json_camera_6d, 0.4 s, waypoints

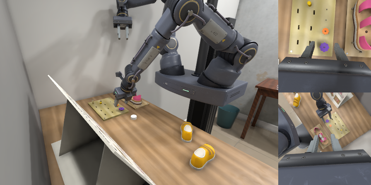R -94 -329 802, 5 99 -15, -99 3 -13, 35. L -102 60 763, -32 65 69, 80 -21 57, 57. Base. Camera 1173, 2 -93 -37
{"right": {"position": [-0.094, -0.329, 0.802], "rotation": [0.126, -0.151, -0.980, -0.991, 0.029, -0.132], "gripper": 0.035}, "left": {"position": [-0.102, 0.060, 0.763], "rotation": [-0.512, -0.729, 0.454, 0.798, -0.207, 0.566], "gripper": 0.057}, "base": [0.000, 0.000, 0.000]}

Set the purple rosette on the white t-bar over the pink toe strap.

{"right": {"position": [-0.094, -0.329, 0.802], "rotation": [0.126, -0.151, -0.980, -0.991, 0.029, -0.132], "gripper": 0.035}, "left": {"position": [-0.101, 0.084, 0.771], "rotation": [-0.517, -0.728, 0.450, 0.792, -0.208, 0.574], "gripper": 0.057}, "base": [0.000, 0.000, 0.000]}
